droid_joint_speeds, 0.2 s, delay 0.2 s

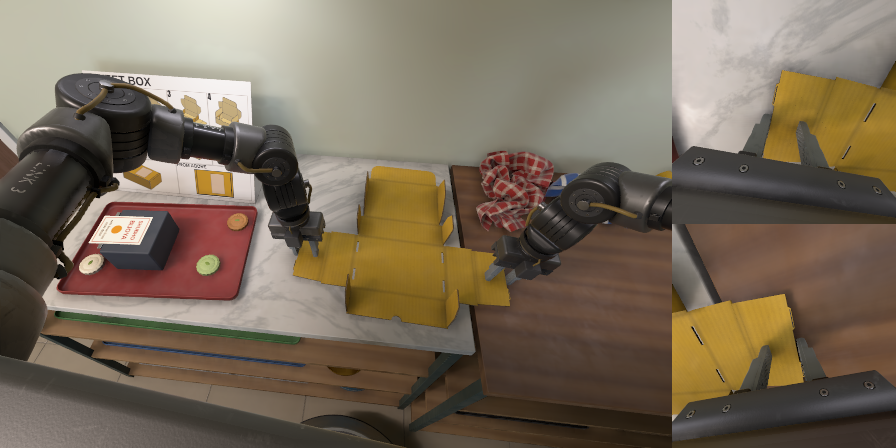R joints 79 37 -107 86 -60 -2 -44, 533 -281 15, 0 12 -99, 3 -99 -12, 36. L joints 82 23 -114 89 -57 -4 -22, 519 164 15, 0 -12 -99, 4 -99 12, 37. Torso joints 824. Base. Head 11 53. Camera 121 15 671, 59 11 -80, 19 -98 0

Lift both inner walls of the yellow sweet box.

[0.07, 0.03, 0.05, 0.11, -0.08, 0.02, 0.08, 0.67, 0.07, 0.03, 0.06, 0.11, -0.05, 0.01, 0.08, 0.67, 0.001, 0.000, 0.000, 0.00, 0.00, 0.00]
